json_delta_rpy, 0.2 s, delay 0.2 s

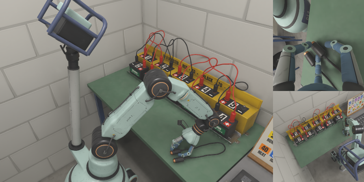R 280 -170 22, -59 27 -76, 70 -31 -65, 42, tips 0 -29 146, 25 14 146, -25 14 146. Base. Camera -265 -625 949, 45 65 -61, 80 -60 -5

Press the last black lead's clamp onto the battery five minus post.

{"arm": {"position": {"x": -0.1, "y": -0.7, "z": -1.3}, "grip": 0.09, "thumb": {"thumb_x": 0.0, "thumb_y": -2.6, "thumb_z": -0.8}, "index": {"index_x": -1.8, "index_y": -0.6, "index_z": -0.7}, "middle": {"middle_x": -1.1, "middle_y": 0.9, "middle_z": -1.0}}}
